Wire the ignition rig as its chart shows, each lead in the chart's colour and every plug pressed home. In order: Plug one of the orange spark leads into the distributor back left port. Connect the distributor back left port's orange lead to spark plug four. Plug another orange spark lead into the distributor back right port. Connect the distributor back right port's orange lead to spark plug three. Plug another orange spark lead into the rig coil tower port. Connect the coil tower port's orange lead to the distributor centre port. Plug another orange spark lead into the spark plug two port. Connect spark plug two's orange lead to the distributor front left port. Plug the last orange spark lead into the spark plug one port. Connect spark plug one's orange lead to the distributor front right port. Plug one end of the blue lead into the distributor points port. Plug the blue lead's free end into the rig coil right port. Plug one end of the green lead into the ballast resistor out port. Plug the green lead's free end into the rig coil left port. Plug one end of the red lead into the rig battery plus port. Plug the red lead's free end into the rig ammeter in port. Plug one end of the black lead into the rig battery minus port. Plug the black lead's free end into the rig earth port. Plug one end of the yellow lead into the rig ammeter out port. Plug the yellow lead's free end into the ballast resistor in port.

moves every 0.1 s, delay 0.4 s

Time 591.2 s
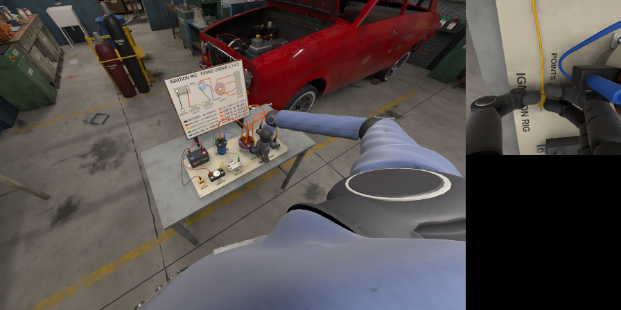C552 R549719420502599512453490588003t500485657i515509659m485511660e637601359

Rt500500501i500503500m500501499
Rt500496501i500508501m500507500
Rt500495502i500509501m500507500
Rt500494502i500508501m500507501
Rt500494503i500507502m500503501
Rt500493504i500507502
Ri500507502
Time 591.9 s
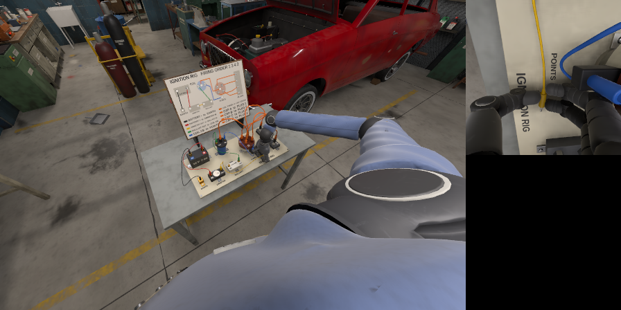C552 R549719420502599512453490588008t500484656i515513659m485515659e637601359

Rt500493505i500507503
Ri500507503
Rt500493506i500508503m500499500
R497501498t500492506
R496501498i500508503
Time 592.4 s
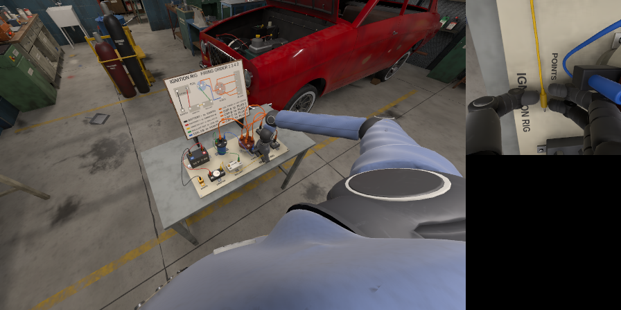C552 R549719420502599512453491588014t500482656i515517659m485519660e637601359

Rt500491506i500509503
Rt500491507
hold
Rt500490507i500510503
hold
Rt500495506i500504503m500497500
Rt500501503i500497501m500495500
Rt500502502i500496501m500495500
Rt500503501i500495500m500495500
Rt500503501i500495500m500495500
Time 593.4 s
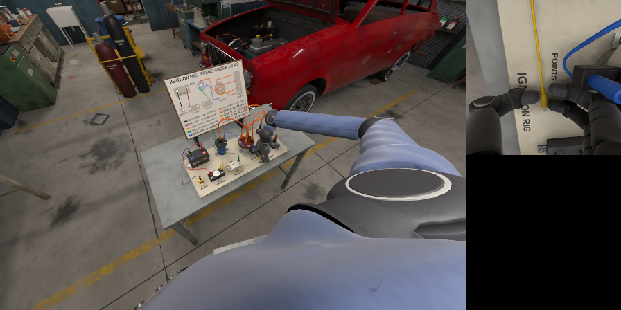C552 R549719420502599511453491588014t500482657i515517659m485518660e636601359

Rt500498501i500495500m500499499
Rt500498501i500500501m500499499
Rt500501499i500498499m500496498
Rt500505498i500496498m500494497
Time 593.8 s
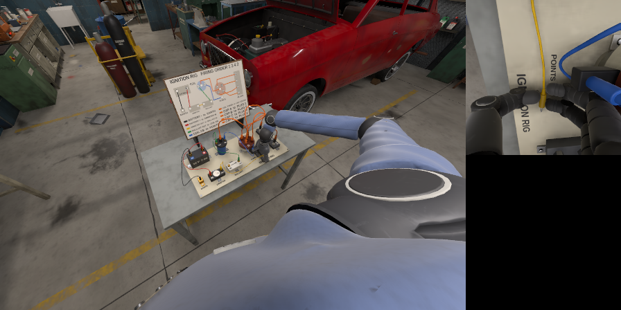C552 R549719420502599512453491588007t500484658i515513660m485514660e636601359

Rt500508497i500494497m500492496
hold
hold
hold
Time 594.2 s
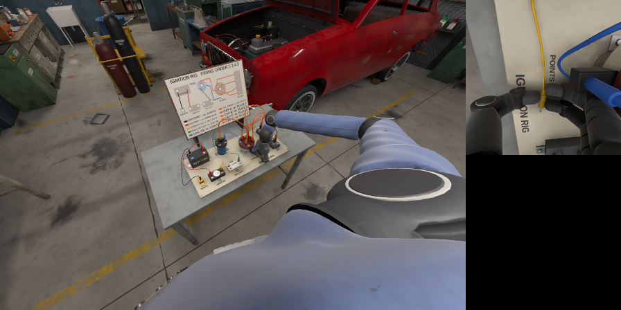C552 R548719420502599512453490588005t500484657i515511659m485512660e636601359

hold
hold
hold
hold
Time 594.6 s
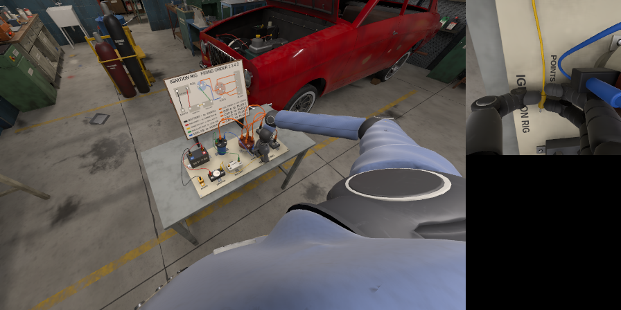C552 R548719420502599512453490588003t500485657i515510659m485511660e636601359

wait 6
R501488496500501501500t500511495i500491496m500489495
R502475492500503503500t500514492i500488494m500486493
R506462485499507508500t500515491e529472486
R511458476498511513500i500487493m500486492
R515458471498515516500t500516490
R515462469498517519500
R512464470498517520500
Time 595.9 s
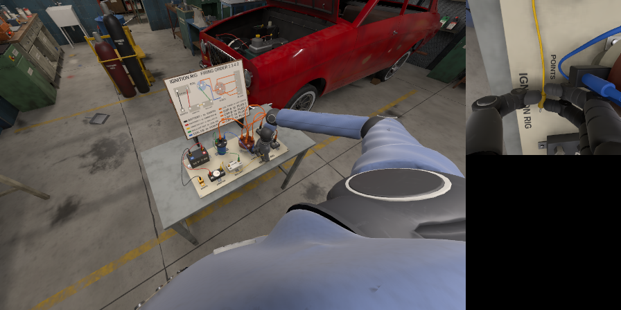C552 R549715418501599512455490589002t500486658i515509659m485511660e639598357

R510463473499517521500
R504460477500517520500
R500455483500516520500
R491450491499515519500
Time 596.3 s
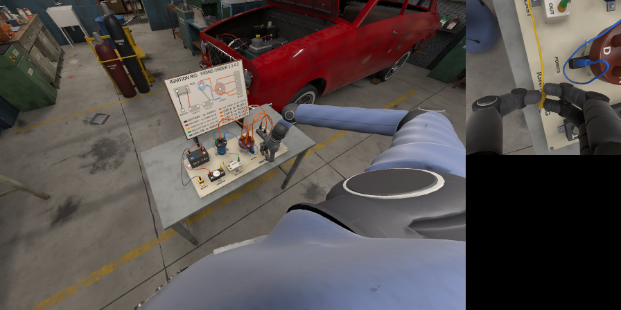C552 R553699407483598512476484596001t500486658i515508659m485510660e656582346

R482448500499513518500
R471452506498512518500
R464460509499511519500
R458479506501511521500
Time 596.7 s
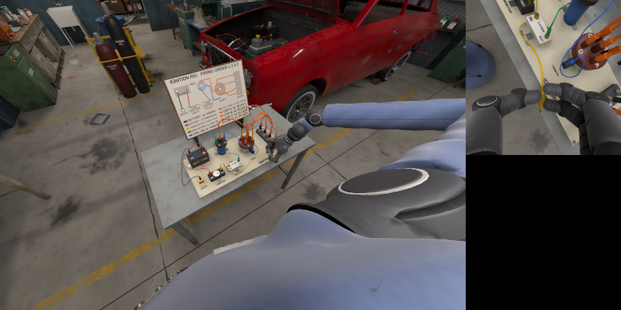C552 R555683398461590518504482598001t500486658i515508659m485511660e670558331

R455497500503511522500
R455513494506511523500
R456520491508512523500
R458525490509513522500
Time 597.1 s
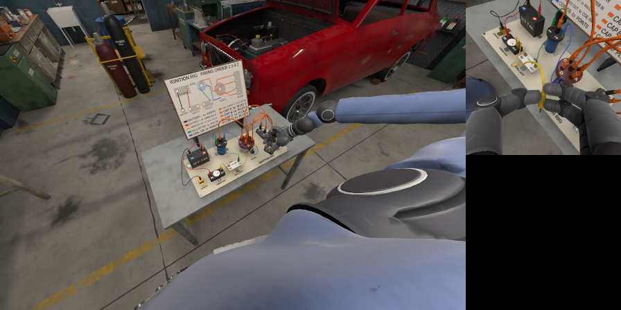C552 R544664400445580525525488596001t500486658i515508659m485511660e673548326

R460526490510513521500e483568512
R462524491510513519500e478574511
R465521492510513518500e474577508
R467520493510513516500
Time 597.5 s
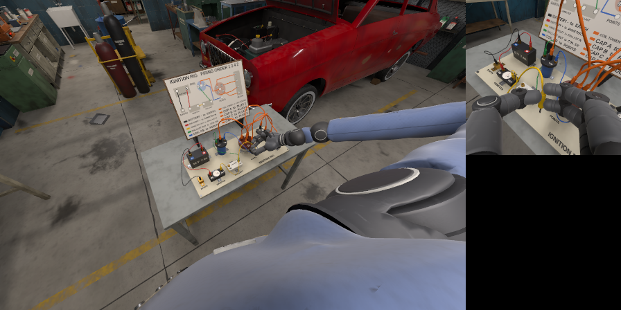C552 R525667400428558539543493590001t500486658i515508659m485511660e671559329

R469520493510513514500
R470519494510512513500
R473519495510512512500
R476519496509511510500
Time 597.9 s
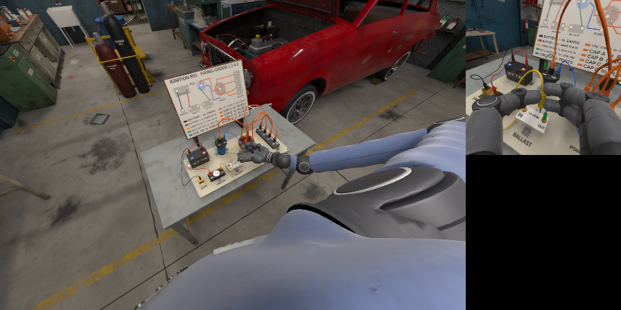C552 R509675398424532557559496581001t500486658i515508659m485511660e663587334

R481519496507508507500
R487517497505506505500
R494511498
Re493508499
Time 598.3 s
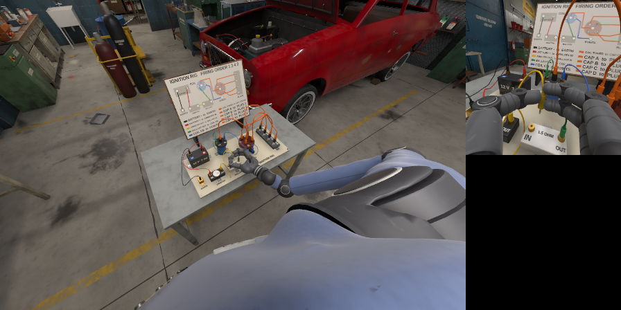C552 R498682397431511571571499570001t500486658i515508659m485511660e650618331

R499500498500501500500
hold
hold
hold
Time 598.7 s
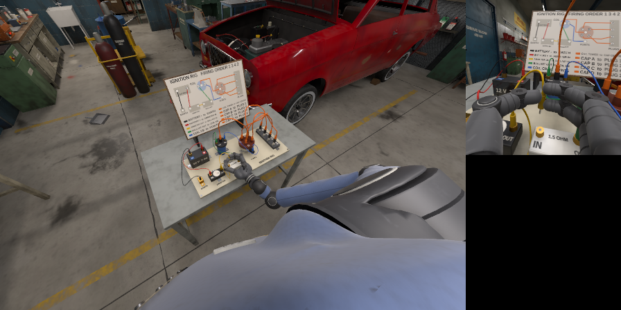C552 R493689397436500577577500564001t500486658i515508659m485511660e640635326

R500502498504500499500
R500506498508500498500
R500510498508500497500
R499511497506500497500
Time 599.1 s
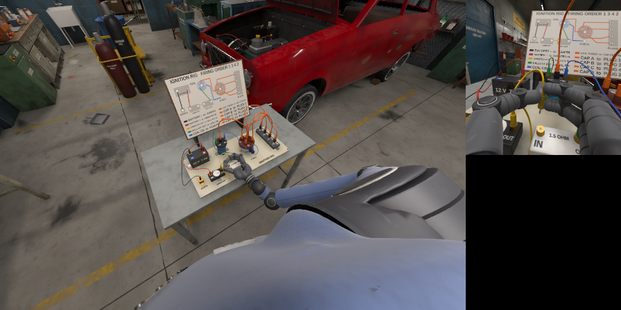C552 R492689397437500577577500563001t500486658i515508659m485511660e640635326

R499511498e494506500
R500509499e495504501
R500504499501500500500
hold
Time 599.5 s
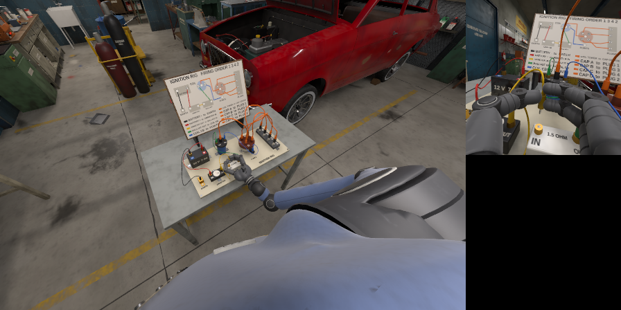C552 R493692396437496577577493563001t500486658i515508659m485511660e638638325

hold
hold
hold
R500503499
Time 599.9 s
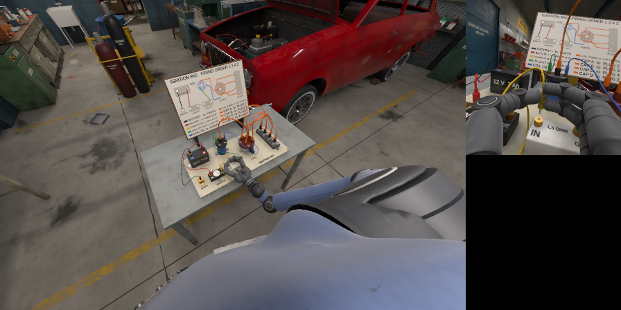C552 R493696396437494577577490563001t500486658i515508659m485511660e636640325

R501506499
R500506500
R498504501
R497502502
R498501501
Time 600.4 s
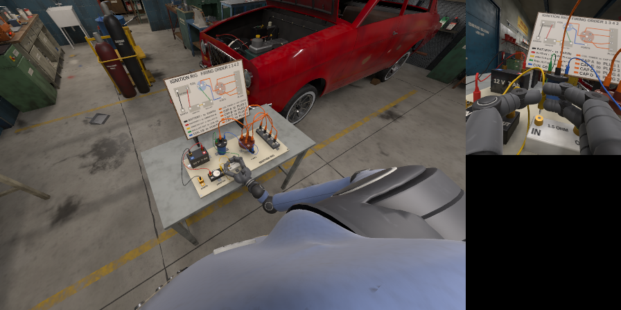C552 R493697396436494577577490563001t500486658i515508659m485511660e636641325

R499501500
R500501499
R500501499
R500502498
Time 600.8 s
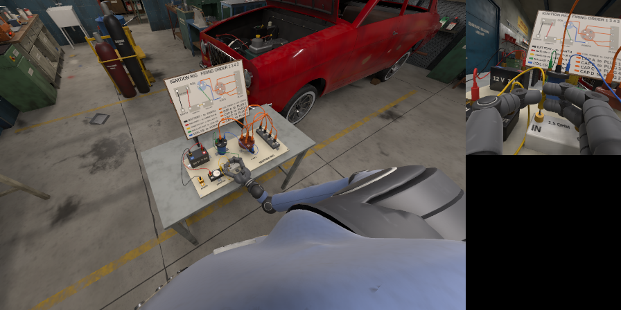C552 R492699397437494577577490563001t500486658i515508659m485511660e634642324

hold
hold
R500500499
hold
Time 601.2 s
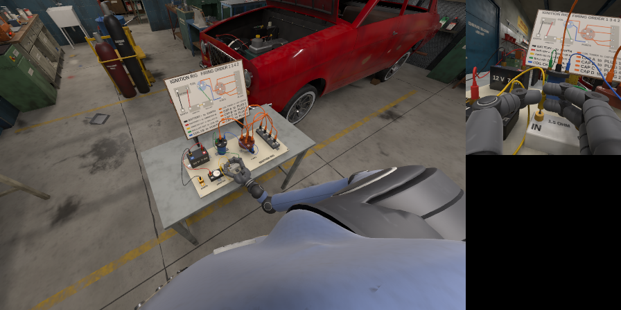C552 R492700397437494577577490563001t500486658i515508660m485511660e634642325

hold
R500505499
R500511498
R500512498
R500511498
R500507498t500516490i500488493m500484492
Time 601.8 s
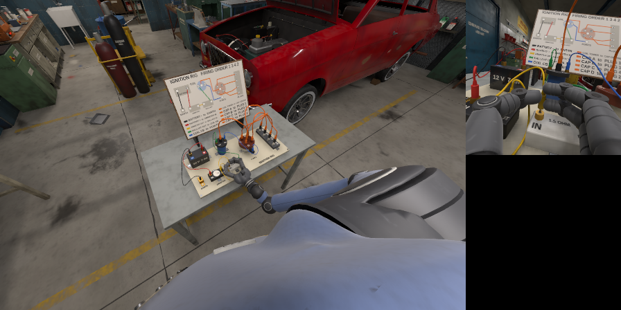C552 R492700397437494577577490563001t500486658i515508660m485511660e634643324

hold
hold
hold
R500502498
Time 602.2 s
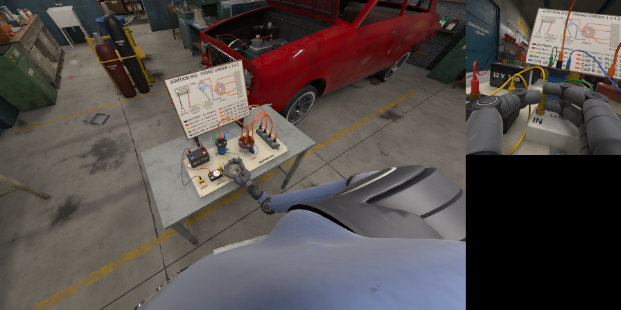C552 R492703398437494577577490563001t500486658i515508660m485511660e633644324

R499499498
R499498499e501497503
hold
hold
Rt500517489i500487492
